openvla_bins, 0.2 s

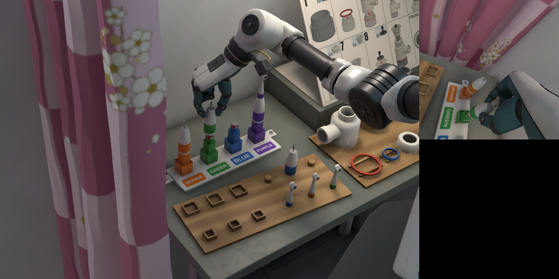R 1 -62 1549, -3 75 66, -98 12 -18, 8, tips 16 30 124, 16 61 125, 7 45 62, -10 42 56, -22 41 51. Base. Camera 1930, 4 -75 -66

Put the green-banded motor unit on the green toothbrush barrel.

128 128 128 128 128 128 0 128 128 128 128 128 128 128 128 128 128 128 128 128 128 128 128 128 128
